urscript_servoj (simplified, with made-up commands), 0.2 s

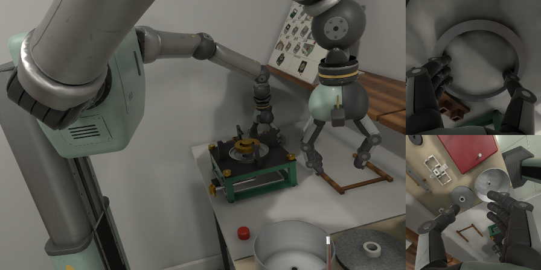R joints 129 35 -129 107 -67 26 -8, 524 -219 1144, -1 0 -100, -96 27 1, 51, tips 0 -35 145, 23 33 146, 0 34 147, -23 33 147. L joints 75 55 -121 48 -52 19 -121, 494 617 817, -3 2 -100, 83 -56 -3, 99, tips 0 66 145, 23 -48 147, 0 -50 146, -23 -48 147. Torso joints 841. Base. Camera 340 -740 1448, -8 92 -38, 99 2 -17
right: servoj([2.2592, 0.6048, -2.2516, 1.8589, -1.1728, 0.4611, -0.1478])
right: rq_move(152)
right: set_thumb([0.000, -0.035, 0.145])
right: set_index([0.023, 0.033, 0.146])
right: set_middle([0.000, 0.034, 0.147])
right: set_ring([-0.023, 0.033, 0.147])
left: servoj([1.3149, 0.9619, -2.1180, 0.8438, -0.8999, 0.3348, -2.1197])
left: rq_move(55)
left: set_thumb([0.000, 0.066, 0.145])
left: set_index([0.023, -0.048, 0.147])
left: set_middle([0.000, -0.050, 0.146])
left: set_ring([-0.023, -0.048, 0.147])
set_torso([0.841])
set_base([0.000, 0.000, 0.0000])

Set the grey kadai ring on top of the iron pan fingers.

right: servoj([2.2583, 0.6027, -2.2513, 1.8569, -1.1728, 0.4620, -0.1479])
right: rq_move(151)
right: set_index([0.023, 0.033, 0.147])
right: set_ring([-0.023, 0.034, 0.146])
left: servoj([1.3073, 0.9568, -2.1175, 0.8368, -0.8934, 0.3363, -2.1179])
left: rq_move(56)
left: set_thumb([0.000, 0.067, 0.145])
left: set_middle([0.000, -0.051, 0.146])
left: set_ring([-0.023, -0.048, 0.146])
set_base([0.000, 0.000, -0.0003])
